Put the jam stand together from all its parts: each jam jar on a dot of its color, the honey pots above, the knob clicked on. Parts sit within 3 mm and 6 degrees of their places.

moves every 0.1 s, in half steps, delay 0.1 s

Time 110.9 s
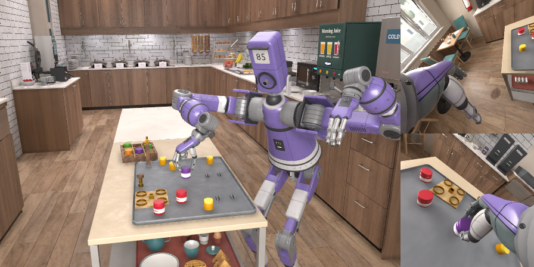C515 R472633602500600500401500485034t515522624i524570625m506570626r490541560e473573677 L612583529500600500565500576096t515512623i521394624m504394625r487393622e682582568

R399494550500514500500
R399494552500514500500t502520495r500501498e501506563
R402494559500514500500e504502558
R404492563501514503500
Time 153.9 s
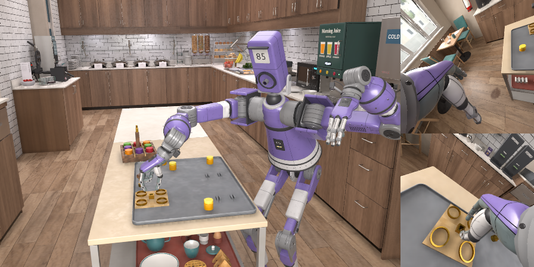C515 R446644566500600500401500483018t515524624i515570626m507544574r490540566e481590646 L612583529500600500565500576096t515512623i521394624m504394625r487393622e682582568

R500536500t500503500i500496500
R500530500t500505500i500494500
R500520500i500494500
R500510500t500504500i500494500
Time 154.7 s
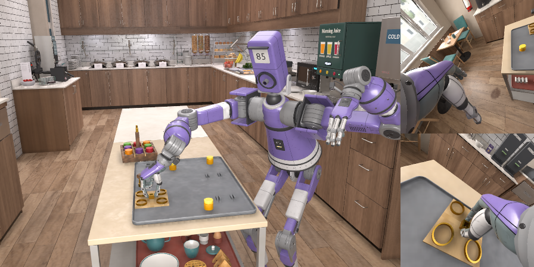C515 R446651566500600500401500484009t515529624i515562626m507544574r490540566e481593645 L612583529500600500565500576096t515512623i521394624m504394625r487393622e682582568

R500492500t501511497i502486495m500500497r500500497
R500478500t501512496e498482503
R497452508t501514496i502487496m500500497r500500497
R494434520m500500497r500500497
R486428549m500500497
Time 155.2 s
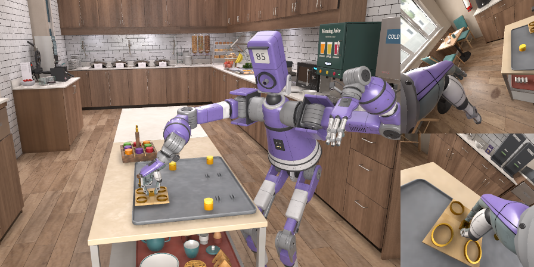C515 R446645567500600500401500483008t515529624i516561626m507544570r490540562e480588648 L612583529500600500565500576096t515512623i521394624m504394625r487393622e682582568

R481434574498498499500m500500497r500500497
R475446594e467472601
R471460603500496500500m500500497r500501497e474478603
R471468606e481488606
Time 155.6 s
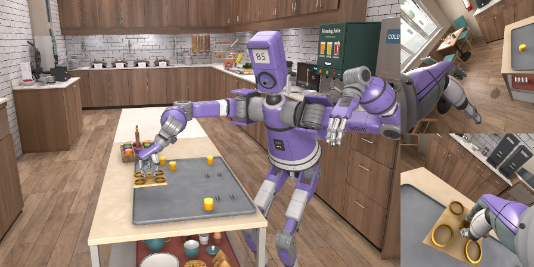C515 R441632584500600499402500482008t515529624i516561626m507544567r490540559e473583667 L612583529500600500565500576096t515512623i521394624m504394625r487393622e682582568

R470470608m500500497r500501498e489490601
R470470608501498498500e497494604
R471468606e505492600
R472472609503498499500m500501498r500501499e510494599
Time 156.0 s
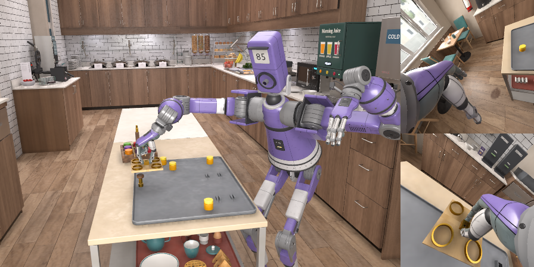C515 R434625609500600500402500480008t515529624i516561626m507544564r490541557e472581689 L613583529500600500565500576096t515512623i521394624m504394625r487393622e682582567

R471468606500498500500
R472474609500496500500
R471470606
R470470608
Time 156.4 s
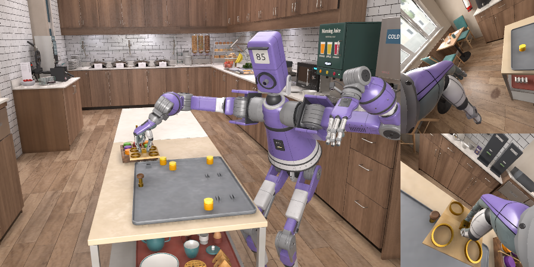C515 R428619632499600499402499478009t515529624i516561626m507545562r490542556e477582709 L612583529500600500565500576096t515512623i521394624m504394625r487393622e682582568

R471470603500498500500
R471472606
R472470609502498501500
R471470606
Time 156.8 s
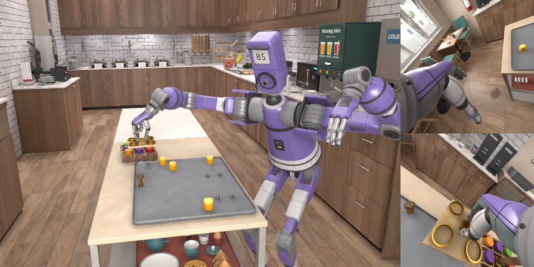C515 R423614651499600499403499477009t515529624i516561626m507545562r490542556e484583724 L612583529500600500565500576096t515512623i521394624m504394625r487393622e682582568

R471470606500498500500
R471470606500498500500
R471470606
R472472605502498501500
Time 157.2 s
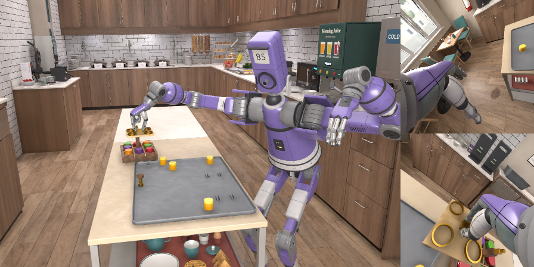C515 R416607677499600499403499476009t515529624i516561626m507545562r490542556e491584733 L612583529500600500565500576096t515512623i521394624m504394625r487393622e682582568

R472472605502496501500
R472474605e513508516
R473480600500498500500e508508510
R479496580e506506509
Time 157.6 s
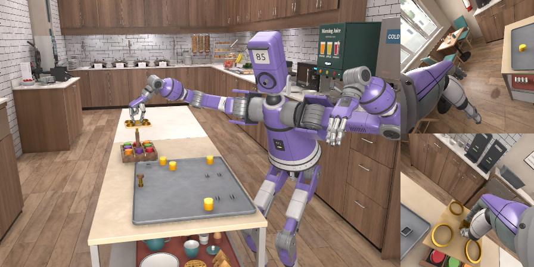C515 R410602699499600499404498473009t515529624i516561626m507545562r490542556e494586736 L613583529500600500565500576096t515512623i521394624m504394625r487393622e682582568

R486512556e508504510
R493520529e509506508
R496520509
R500514500
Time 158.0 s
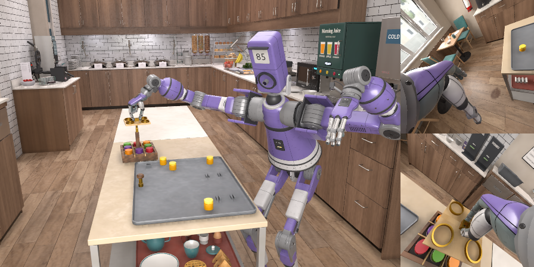C515 R408604706499600499404498473009t515529624i516561626m507545562r490542556e495587738 L612583529500600500565500576096t515512623i521394624m504394625r487393622e682582568

R500508500
hold
hold
hold
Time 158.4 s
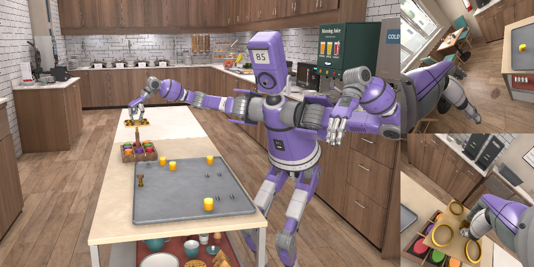C515 R408606706499600500404498473009t515529624i516561626m507545562r490542556e496587738 L612583529500600500565500576096t515512623i521394624m504394625r487393622e682582568

Rt503513497r500501500
hold
hold
R498504499500502500500
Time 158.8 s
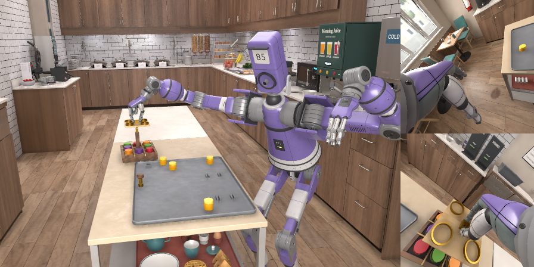C515 R408606706498600500404498473009t517529624i516561626m507545562r490543556e496587738 L612583529500600500565500576096t515512623i521394624m504394625r487393622e682582568

R498510499500504500500
R498514499
R500516500500502500500
R500514500
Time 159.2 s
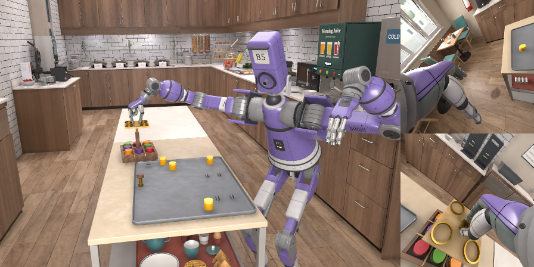C515 R408609706499600500403498475009t517529624i516561626m507545562r490543556e496587739 L612583529500600500565500576096t515512623i521394624m504394625r487393622e682582568

R500508500t500513496
R500502500
hold
hold
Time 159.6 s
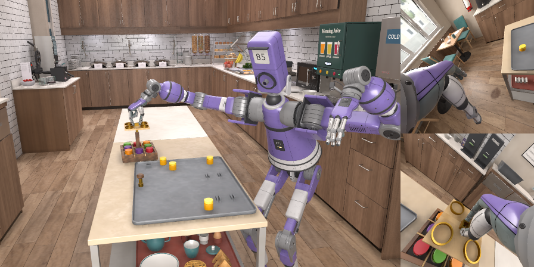C515 R408610706499600500403499475009t516530624i516561626m507545562r490543556e497587739 L612583529500600500565500576096t515512623i521394624m504394625r487393622e682582568

hold
hold
R500500500500498500500
hold
R500500500501496498500
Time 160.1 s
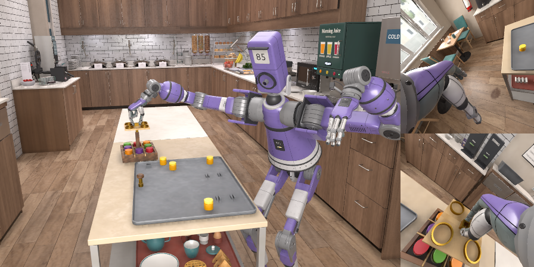C515 R408610706499600500403499475009t516530624i516561626m507545562r490543556e497587739 L612583529500600500565500576096t515512623i521394624m504394625r487393622e682582568

R500502500
R500502500
R501504503500498500500
R502506501
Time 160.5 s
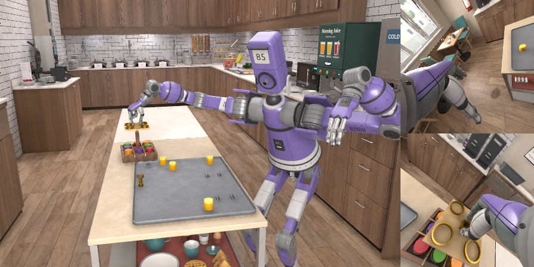C515 R408611706499600500404499472009t516530624i516561626m507545562r490543556e497587739 L612583529500600500565500576096t515512623i521394624m504394625r487393622e682582568

R500508500
R500506500
hold
hold
